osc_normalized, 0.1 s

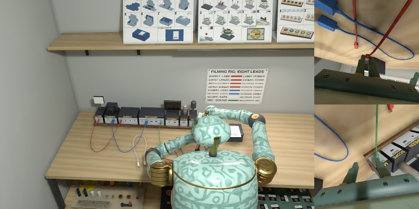R 705 -30 79, 48 25 -84, 22 89 39, 50. L 521 -109 56, 30 -65 -70, 90 43 -1, 11. Base. Camera -747 218 1262, 82 2 -57, 0 -100 -4

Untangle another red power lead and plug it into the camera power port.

[-0.012, 0.022, 0.015, 0.057, 0.022, -0.066, 0.10, -0.050, 0.141, 0.089, -0.025, 0.044, -0.030, 1.00, 0.000, 0.000, 0.000]
